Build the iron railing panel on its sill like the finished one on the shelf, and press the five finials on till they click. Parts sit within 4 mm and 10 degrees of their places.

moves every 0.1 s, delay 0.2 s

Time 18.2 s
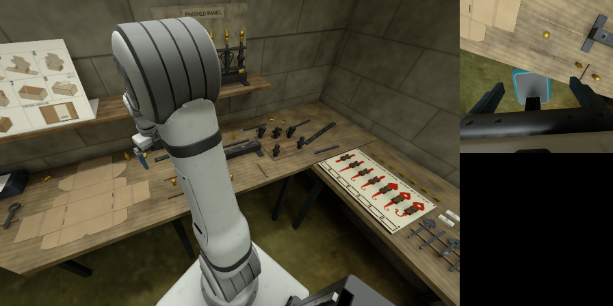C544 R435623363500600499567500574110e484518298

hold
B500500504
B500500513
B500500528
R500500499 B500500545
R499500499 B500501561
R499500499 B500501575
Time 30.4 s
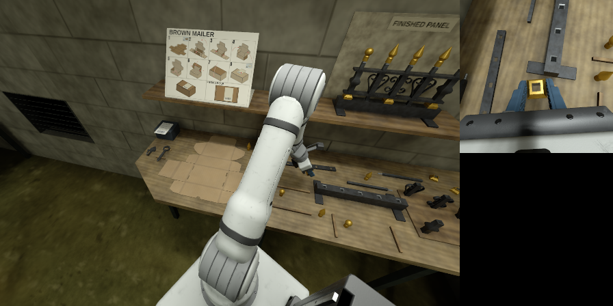C544 R599665381560580498496501400031e537542335

R521513487500508497500
R510512494
R503507499
R500502500500500500500
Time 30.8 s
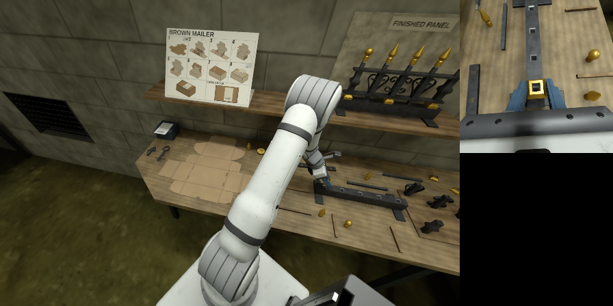C544 R614669370562577485476500403031e546548335

hold
hold
R500503502
R500507504
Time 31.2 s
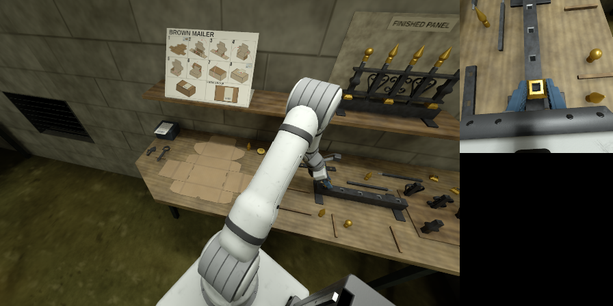C544 R615671370563576484476500403031e547549336

R499511505
R499512504499500501500
R500510502
R500506501500500500500
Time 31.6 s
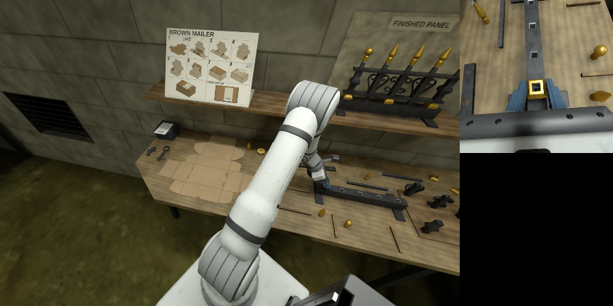C544 R615674371563576484476500403031e548551338

R500504500
hold
R500501500
hold
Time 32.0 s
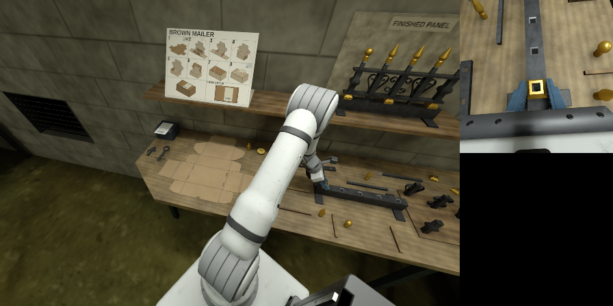C544 R615677372562577484476499403031e549554339

hold
R500501500500500500513
hold
hold
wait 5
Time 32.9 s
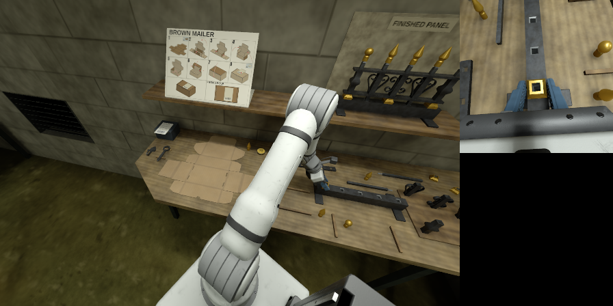C544 R615677372562577484476499403039e549554340

R500496500
R500491500
R498485500500500500512
R496480500
